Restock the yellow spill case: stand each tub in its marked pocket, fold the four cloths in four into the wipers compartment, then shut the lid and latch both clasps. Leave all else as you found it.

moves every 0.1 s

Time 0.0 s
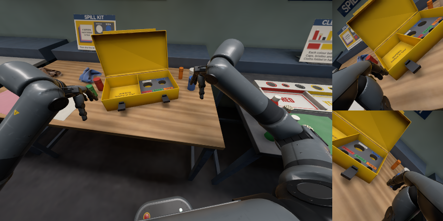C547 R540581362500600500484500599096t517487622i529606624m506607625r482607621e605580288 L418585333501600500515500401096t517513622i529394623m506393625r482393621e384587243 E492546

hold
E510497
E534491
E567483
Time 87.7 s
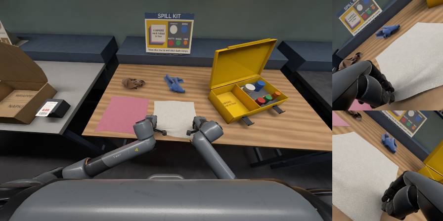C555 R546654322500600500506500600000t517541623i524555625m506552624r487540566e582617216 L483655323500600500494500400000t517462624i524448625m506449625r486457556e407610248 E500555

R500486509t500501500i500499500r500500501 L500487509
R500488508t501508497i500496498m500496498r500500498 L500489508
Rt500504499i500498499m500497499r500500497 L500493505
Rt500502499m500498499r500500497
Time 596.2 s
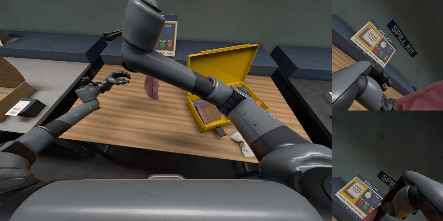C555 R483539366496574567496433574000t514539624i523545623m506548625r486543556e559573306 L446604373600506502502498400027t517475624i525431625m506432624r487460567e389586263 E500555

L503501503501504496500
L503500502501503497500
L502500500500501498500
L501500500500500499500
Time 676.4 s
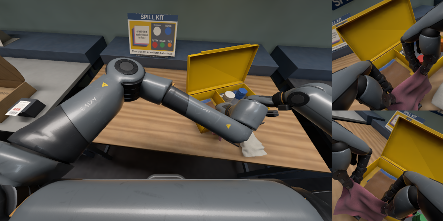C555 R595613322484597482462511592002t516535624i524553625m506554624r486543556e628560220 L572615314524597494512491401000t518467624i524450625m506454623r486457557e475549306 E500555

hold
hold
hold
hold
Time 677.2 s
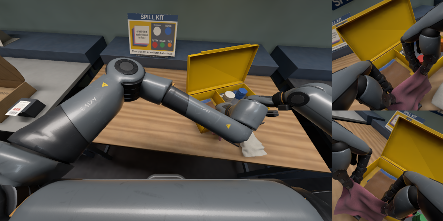C555 R595613322484597482462511592002t516535624i524553625m506554624r486543556e628560220 L572615314524597494512491401000t518467624i524450625m506454623r486457557e475549306 E500555

hold
hold
hold
hold
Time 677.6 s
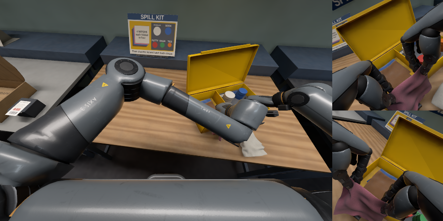C555 R595613322484597482462511592002t516535624i524553625m506554624r486543556e628561220 L572615314524597494512491401000t518467624i524450625m506454623r486457557e475549306 E500555

hold
hold
hold
hold
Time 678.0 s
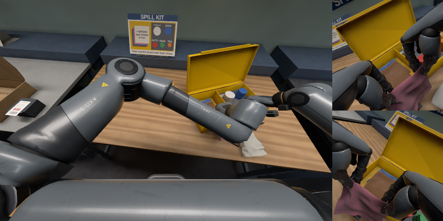C555 R595613322484597482462511592002t516535624i524553625m506554624r486543556e628560220 L572615314524597494512491401000t518467624i524450625m506454623r486457557e475549306 E500555

hold
hold
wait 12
R500501504499500500500 L498501504498500500500
R498502508497500499500 L497502508496500499500
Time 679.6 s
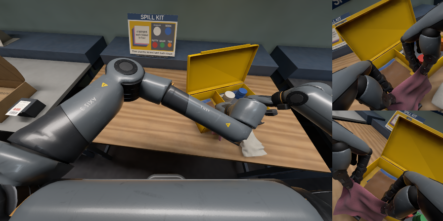C555 R595614322484597482462511592002t516535624i524553625m506554624r486543556e628560221 L572615315524597493512490401000t518467624i524450625m506454623r486457557e474550306 E500555

R497503513496500498500 L496503512495500498500
R497503515495501498500 L495504515495501498500
R496504516494501498500 L494504515494501498500
R496504516494500498500 L494504516494500498500
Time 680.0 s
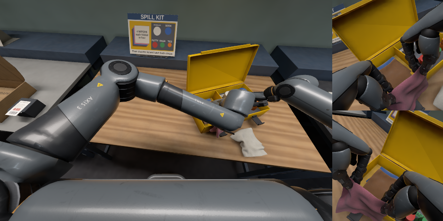C555 R593616328486595473463520591002t516535624i524552625m506554624r486543556e630555231 L570617321527595484511481403000t518467624i524450625m506454623r486457557e470551308 E500555

R497504516495500498500 L494506516494500498500
R498506516495501498500 L494507516494500498500
R497509516495501498500 L494509516495500499500
R497510516496500498500 L495510515496501499500
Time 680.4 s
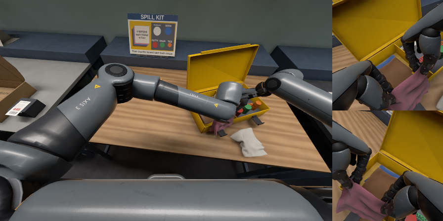C555 R591619335488593465464528589002t516535624i524552625m506554624r486543556e629557242 L568620328529593477511473404000t518467624i524450625m506454623r486457557e467554308 E500555

R497511514497500499500 L495511514496500499500e496503501
R497511512498500499500 L495512512497500499500
R498511512498500499500 L495512511498500499500
R498511511 L495512511
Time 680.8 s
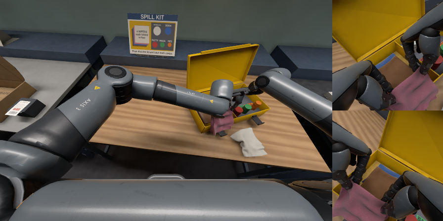C555 R590623340489592462464532588002t516535624i524552625m506554624r486543556e627564250 L567625333530591473510469406000t518467624i524450625m506454623r486457557e465556309 E500555

R498512511499500499500 L495512511499500500500
R498513510 L496513510499500500500
R499513509 L496514509
R499513508 L496514508
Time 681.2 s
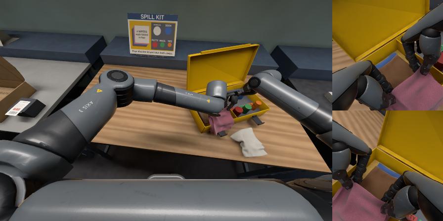C555 R589628343489591461464533587002t516535624i524552625m506554624r486543556e625569254 L566629336530591472510468406000t518467624i524450625m506454623r486457557e465559308 E500555

R499513508501500500500 L497513507501500500500
R499513506502500500500 L496513506
R500512506 L497513506501500501500
R499512506 L497512506
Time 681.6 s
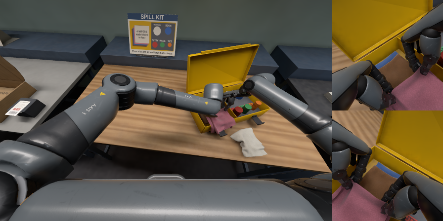C555 R588633346489592462464532588002t516535624i524552625m506554624r486543556e623572256 L565635339530592473510469406000t518467624i524450625m506454623r486457557e466562307 E500555

R500510506501500500500 L497511505501500500500
R500508505 L497509505501500500500
hold
R501501501 L498502501
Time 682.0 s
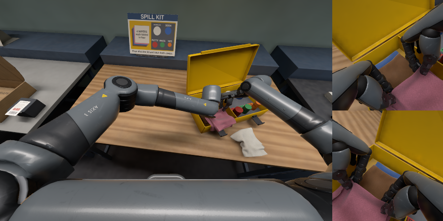C555 R587637348489592463464531588002t516535624i524552625m506554624r486543556e622575258 L564638341530592474510470405000t518467624i524450625m506454623r486457557e466563307 E500555

hold
hold
hold
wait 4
R500503503501500500500 L498503503501500500500
